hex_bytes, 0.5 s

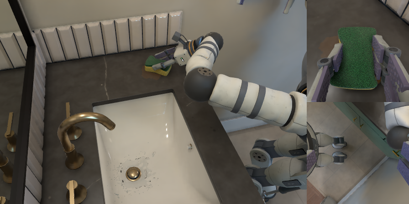R 321 378 718, -19 90 -39, -86 5 51, 120. L 25 644 796, -77 58 26, 32 0 95, 45. Camera 1475, 0 74 67, 100 0 0

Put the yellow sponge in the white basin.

8008008008008008000028044CD7C58F5809754A70
